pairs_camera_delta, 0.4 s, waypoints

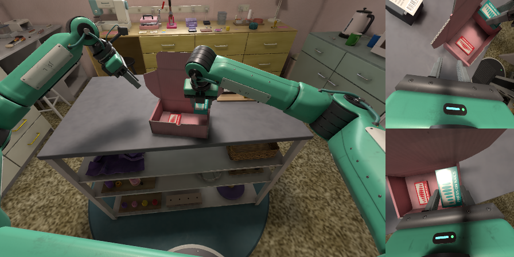R 33 -94 633, 5 39 92, 99 8 -9, 52. L -217 -176 616, 47 48 75, 43 61 -66, 37. Base. Head 7 46. Camera 1300, 0 -71 -71

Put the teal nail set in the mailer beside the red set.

R: position x=-23 y=-1 z=+7 rotation rx=+0.1 ry=+0.0 rz=+0.0 grip=-1 | L: position x=-33 y=-27 z=-2 rotation rx=+1.4 ry=+13.0 rz=+10.5 grip=-6 | base forward=+0 left=+0 turn_left=+0.0
